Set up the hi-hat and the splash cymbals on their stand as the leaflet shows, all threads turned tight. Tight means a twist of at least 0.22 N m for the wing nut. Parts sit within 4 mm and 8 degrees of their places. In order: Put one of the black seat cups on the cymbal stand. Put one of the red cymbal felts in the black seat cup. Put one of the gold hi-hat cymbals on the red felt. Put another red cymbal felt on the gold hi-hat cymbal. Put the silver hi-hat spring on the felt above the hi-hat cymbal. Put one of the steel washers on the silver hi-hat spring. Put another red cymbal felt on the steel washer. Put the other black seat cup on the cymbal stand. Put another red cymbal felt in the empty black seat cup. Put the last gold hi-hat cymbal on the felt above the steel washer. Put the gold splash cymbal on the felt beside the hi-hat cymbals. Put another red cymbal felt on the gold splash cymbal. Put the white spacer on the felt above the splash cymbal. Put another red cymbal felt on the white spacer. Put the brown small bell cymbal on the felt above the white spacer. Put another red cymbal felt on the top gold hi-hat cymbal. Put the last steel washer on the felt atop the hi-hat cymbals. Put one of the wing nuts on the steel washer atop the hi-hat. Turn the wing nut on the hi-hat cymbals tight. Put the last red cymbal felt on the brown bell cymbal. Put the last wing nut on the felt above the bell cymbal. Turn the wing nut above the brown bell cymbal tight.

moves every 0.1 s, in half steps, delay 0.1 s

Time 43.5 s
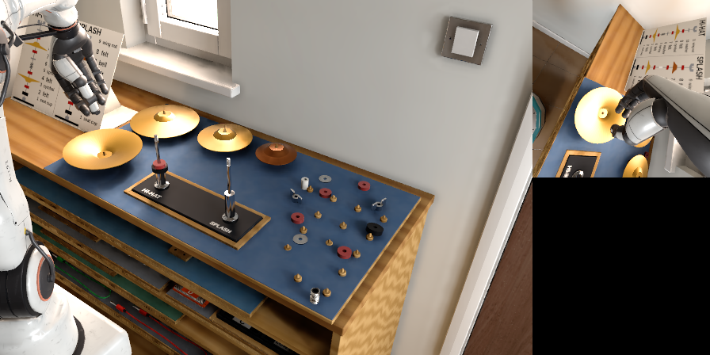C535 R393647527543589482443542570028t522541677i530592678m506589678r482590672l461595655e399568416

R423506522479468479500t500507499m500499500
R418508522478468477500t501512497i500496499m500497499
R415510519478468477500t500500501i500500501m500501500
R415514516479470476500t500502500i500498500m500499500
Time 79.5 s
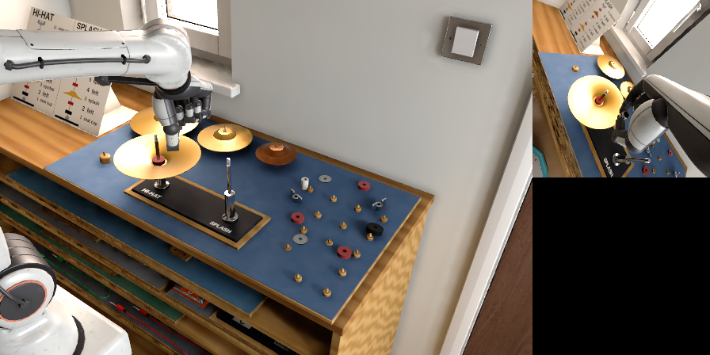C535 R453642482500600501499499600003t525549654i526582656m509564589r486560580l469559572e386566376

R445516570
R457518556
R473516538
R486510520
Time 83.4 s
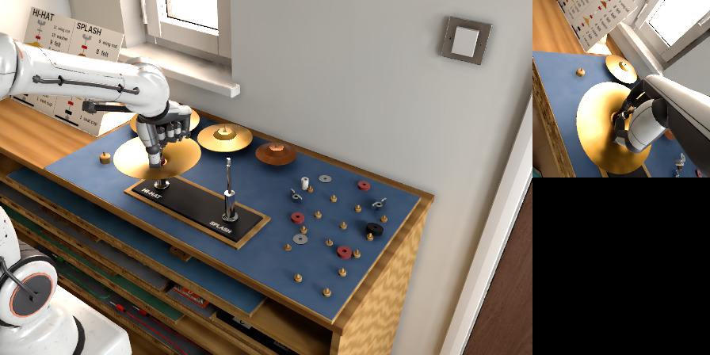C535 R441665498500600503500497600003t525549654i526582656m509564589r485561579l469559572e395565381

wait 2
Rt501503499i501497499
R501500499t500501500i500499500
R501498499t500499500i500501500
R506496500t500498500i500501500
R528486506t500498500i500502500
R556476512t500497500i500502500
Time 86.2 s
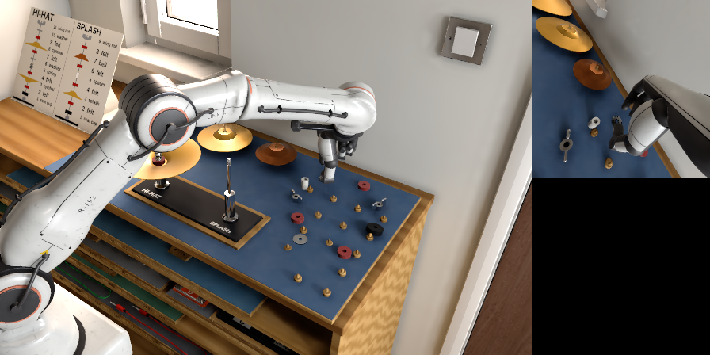C535 R541682512499600503500497600021t524536655i524597656m509562605r486557594l470555584e460596425

hold
hold
hold
hold
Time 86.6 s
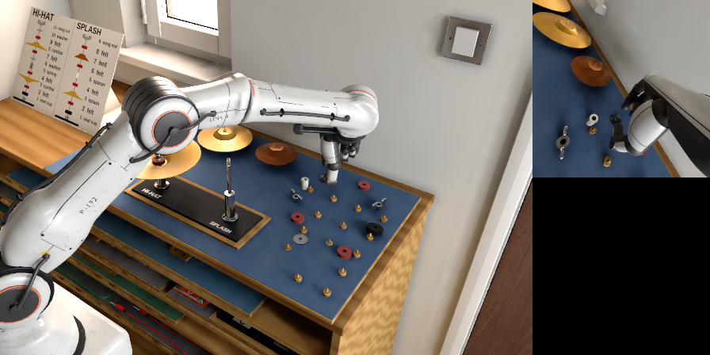C535 R542682512500600503500497600021t524536655i524597656m509562605r486557594l470555584e461597425

hold
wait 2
R496496499
hold
hold
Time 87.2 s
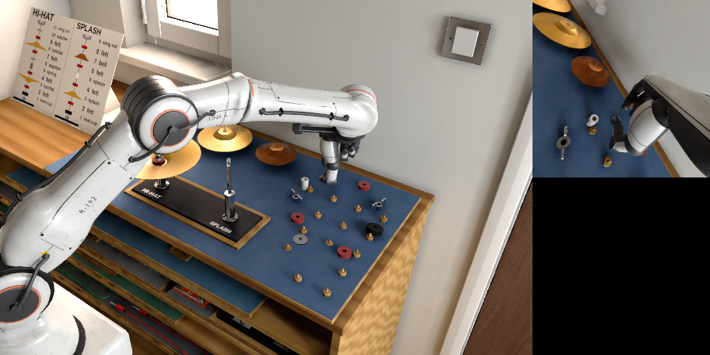C535 R542682512500600503500497600021t524536655i524597656m509562605r486557594l470555584e460597425

hold
R499512501
R497526503
R497526503
R499512501
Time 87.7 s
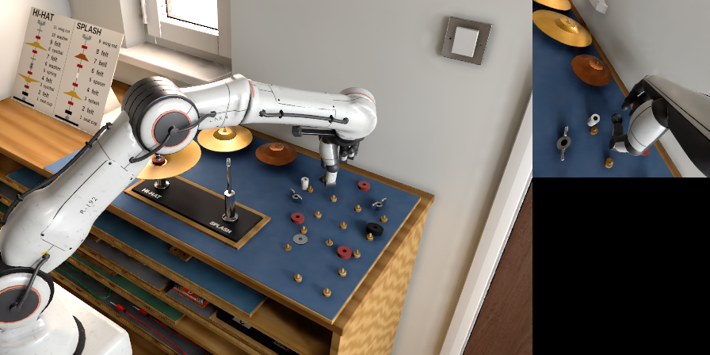C535 R542685512500600503500497600021t524536655i524597656m509562605r486557594l470555584e461597425

R499504499
R499506499
hold
hold
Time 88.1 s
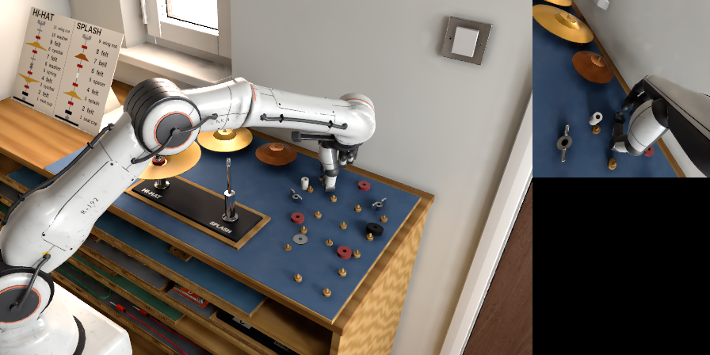C535 R542688512500600503500497600021t524536655i524597656m509562605r486557594l470555584e461598426

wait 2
R497500500t500500499
R497502500
R499502499t499500499
R499498499
hold
Rt500500501
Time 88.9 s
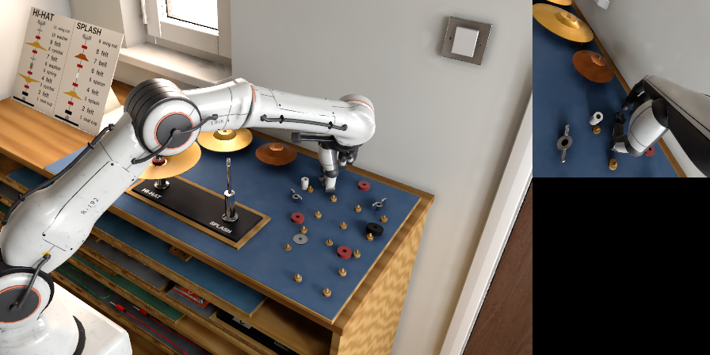C535 R542688512500600503500497600021t523537654i524597656m509562605r486557594l470555584e461598426

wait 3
Rt501500500
R500498497t501505500i501495500
hold
hold
Rt500502500i500495500
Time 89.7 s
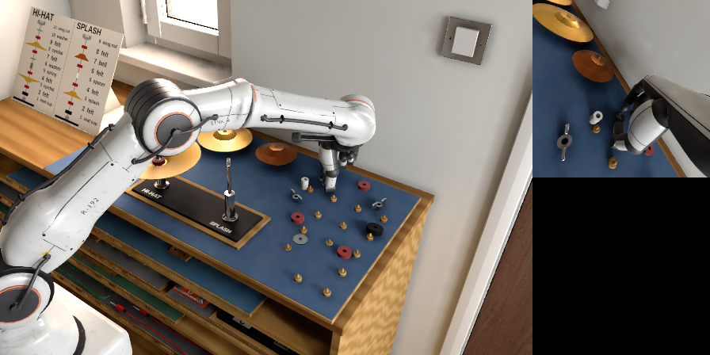C535 R542688512500600503500497600015t524541655i525592656m509562605r486557594l470555584e461598426

hold
Rt500501500i500495500
Rt500503500i501495500
Rt500503500i501495500
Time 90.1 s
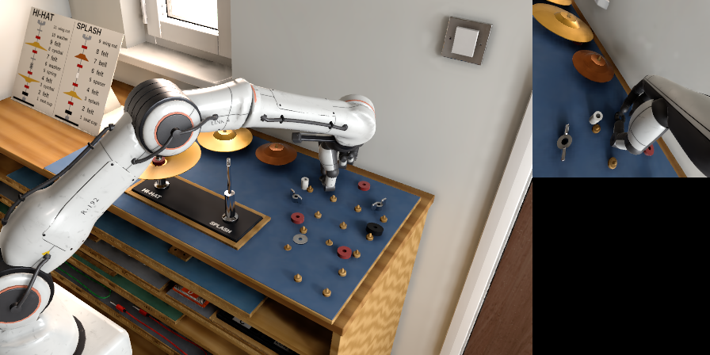C535 R542688512500600503500497600012t524542655i525588656m509562605r486557594l470555584e461598426

Rt500500499i500499499
R497500497t500503498i500497498m500500497r500500497l500500498
Rm500499495r500500496l501500496
R499500499t501505499i501496499r500500496
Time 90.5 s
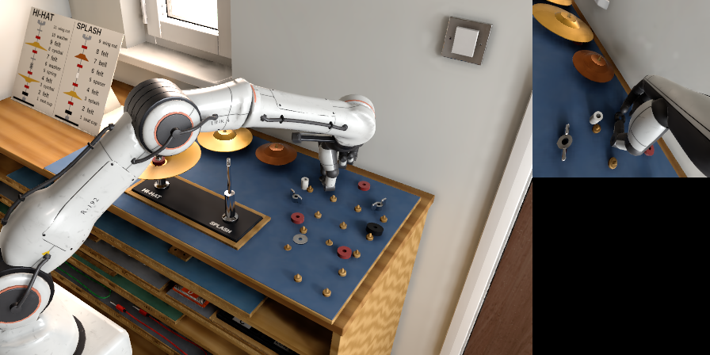C535 R542688512500600503500497600012t524542654i525587656m509562604r486557593l470556583e461598426

Rm500500495r500500496l501501496
Rm500500495r500500496l501501496
Rr500500496
Rm500500496r500501496l500501497
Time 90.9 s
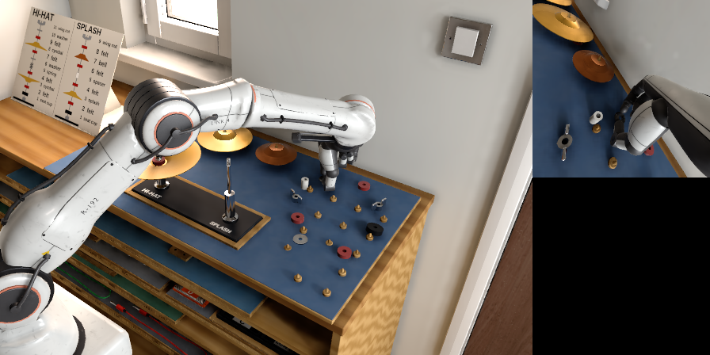C535 R542688512500600504500496600011t524542655i525587657m509561597r486557587l470556578e461598426

hold
Rm500501497r499501497l500501498
hold
Rm500502498r499502498l500501498
R499498499
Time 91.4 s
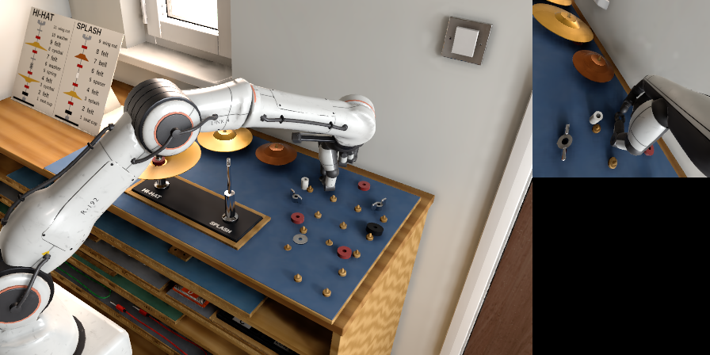C535 R542688512500600504500496600012t524542655i525587657m509563592r486558583l469558575e461598426

R499494499
R497490500
R482478496
R458462491
R437448487
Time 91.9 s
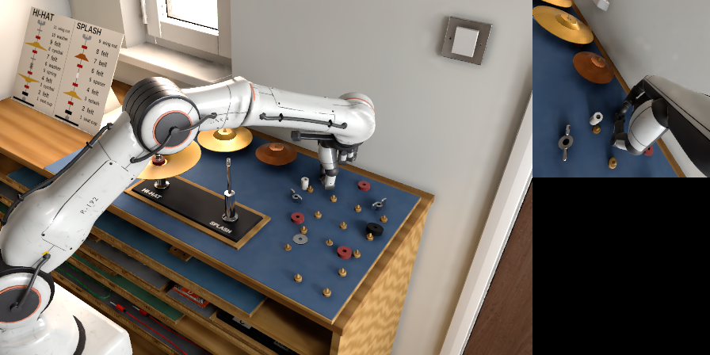C535 R541686512500600503500497600012t524542655i525588657m509564592r486559582l469558574e460596425

R422442481
R418440479
R415440479
R414442481
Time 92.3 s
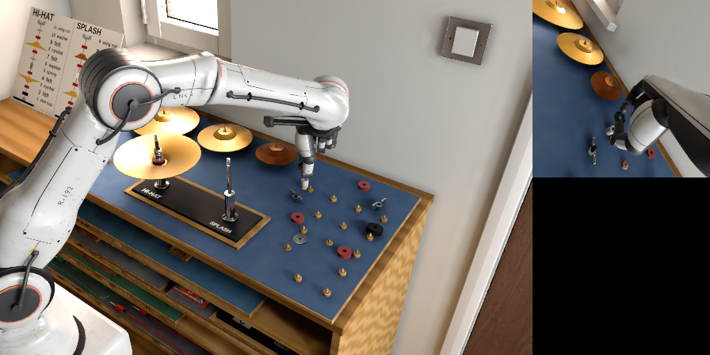C535 R525674508501600504500496600012t524542655i525588657m509564592r486559582l469558574e446582419

R411444481
R411446481
R408448481
R408450481
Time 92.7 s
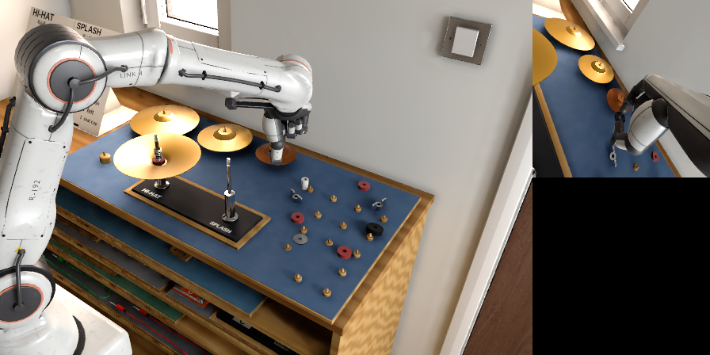C535 R506663504501600504500496600012t524542655i525588657m509564592r486559582l469558574e430571411

R408456483
R404458485
R404462485
R403468486
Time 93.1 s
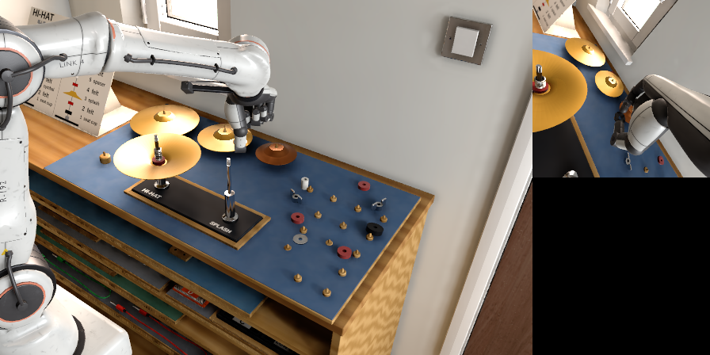C535 R486653500501600504500496600012t524542655i525588657m509564592r486559582l469558574e413565400

R400474489
R395480493
R398486496
R401492496
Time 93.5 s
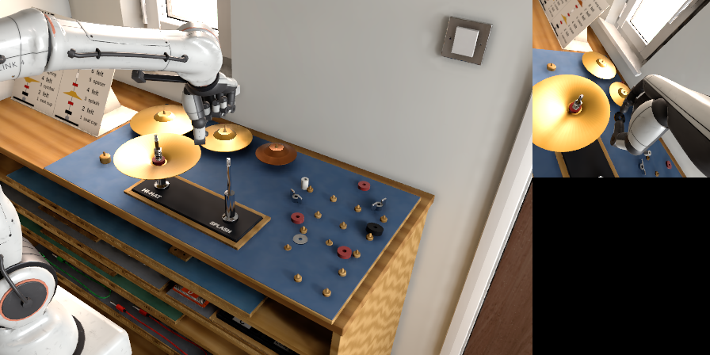C535 R464648498501600504500496600012t524542655i525588657m509564592r486559582l469558574e399564389

R409498499
R428502501
R450504501
R475504500
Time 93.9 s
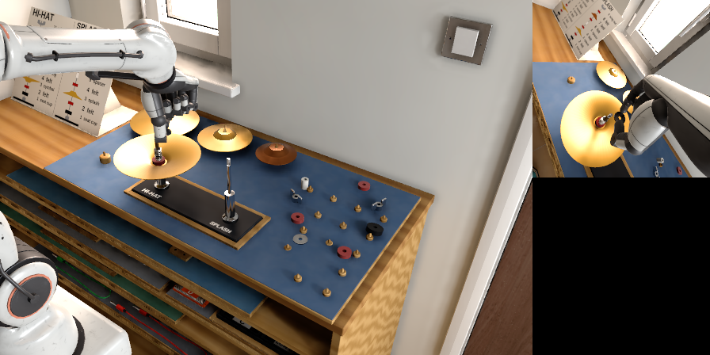C535 R445647498501600503500497600012t524542655i525588657m509564592r486559582l469558574e393565378

R489502500
hold
R500498500
hold
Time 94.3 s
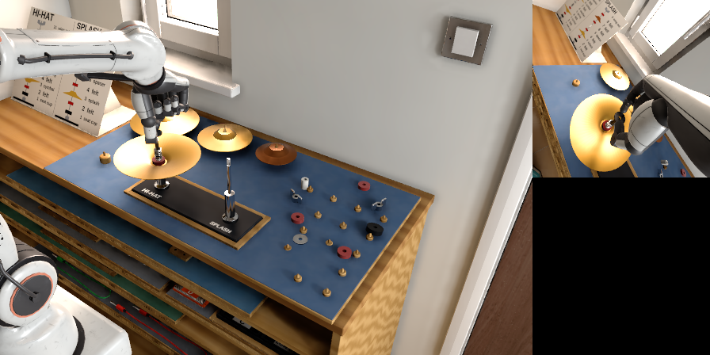C535 R441648498500600503500497600012t524542655i525588657m509564592r486559582l469558574e392565376

hold
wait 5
R500500500t502504499i500495498r500501499
hold
hold
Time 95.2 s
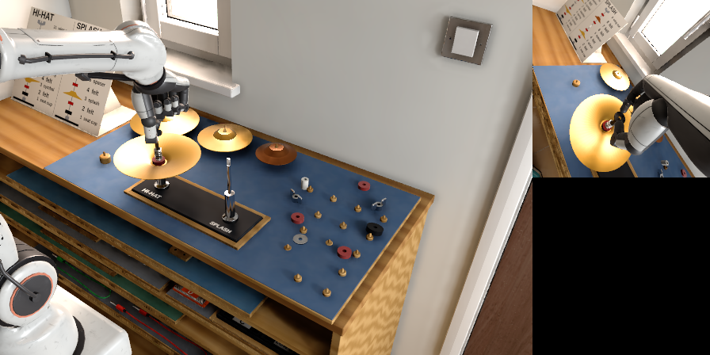C535 R441648498500600503500497600012t525542655i525587657m509564592r486560582l469558574e392565377

R501500499
hold
R501498499
R501500499
R501504499
R500508500
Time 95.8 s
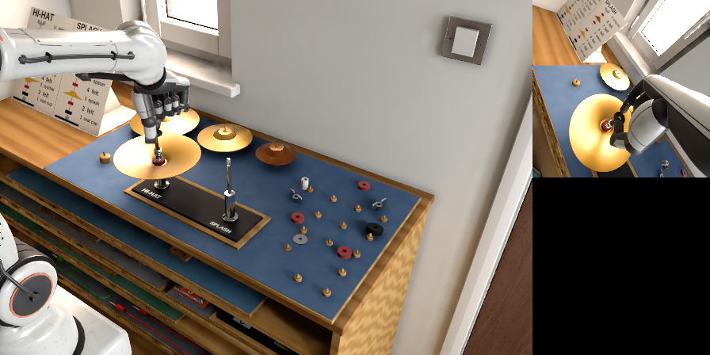C535 R441648498500600503500497600012t525542655i525587657m509564592r486560581l469558574e392565377

R500508500
R500508497
R500508497
hold
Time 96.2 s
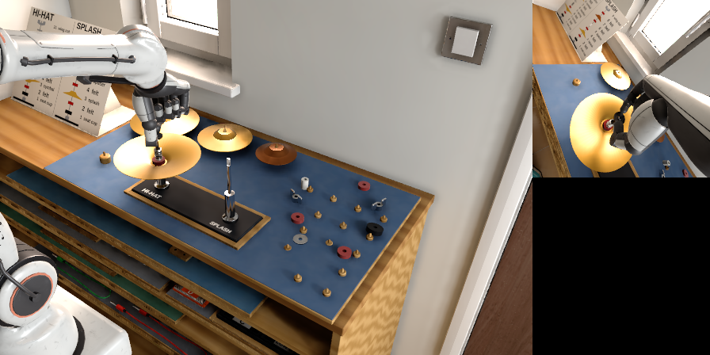C535 R441650498500600503500497600012t525542655i525587657m509564592r486560581l469558574e393565377

R500502500
hold
hold
R501502499
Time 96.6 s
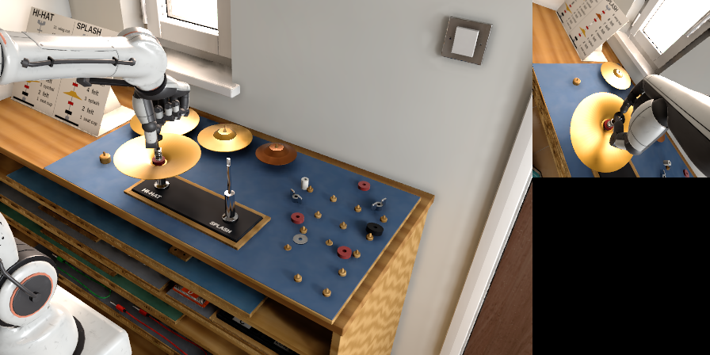C535 R441651498500600503500497600012t525542655i525587657m509564592r486560581l469558574e393565377

R500516497
R500530497
R500532500
R500526500
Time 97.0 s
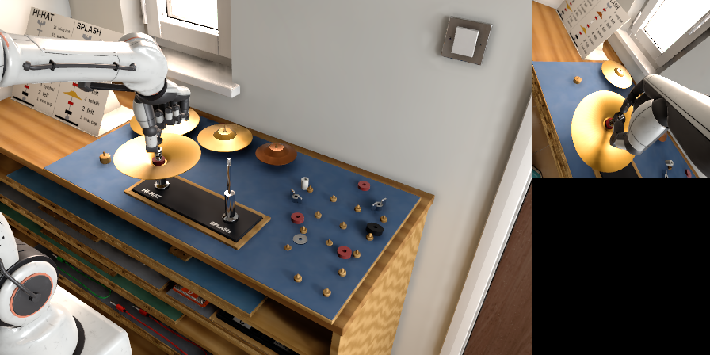C535 R441654498500600503500497600012t525542655i525586657m509564592r486560581l469558574e393565378

R499514499
hold
hold
Rt500502499i500498499
